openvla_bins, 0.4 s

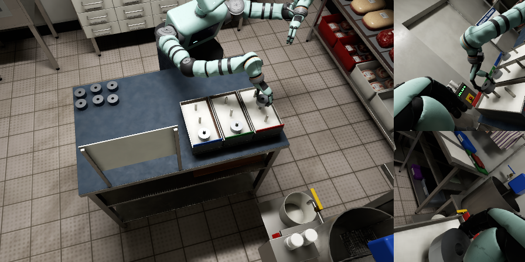R 306 -147 1333, 0 50 87, 70 62 -36, 48, tips 13 9 105, 18 69 105, 3 69 105. L 437 -429 1357, -14 81 57, 28 -52 81, 24, tips 12 -21 105, 18 -57 105, 4 -57 105. Base. Camera 2075, 0 -50 -87

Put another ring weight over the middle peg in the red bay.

128 132 133 127 127 129 104 128 128 128 128 128 128 128 128 128 128 128 128 128 128 128 75 128 128 128 128 128 128 128 128 128 128 128 128
